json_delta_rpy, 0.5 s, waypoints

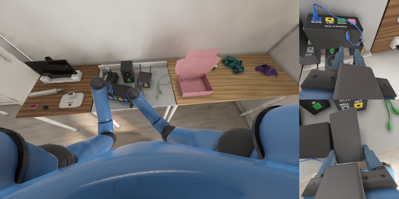R 547 63 153, 50 -2 -86, -18 -98 -9, 72. L 572 277 230, 47 12 -88, 27 92 27, 28. Base. Camera 97 -6 860, 49 -4 -87, -8 -100 0

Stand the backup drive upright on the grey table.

{"right": {"position": {"x": -0.2, "y": 0.8, "z": -1.7}, "rotation": {"roll": 0.7, "pitch": -0.5, "yaw": 0.6}, "grip": 0.66}, "left": {"position": {"x": -0.7, "y": 0.3, "z": 0.4}}, "base": {"forward": -0.1, "left": -0.1, "turn_left": 0.0}}
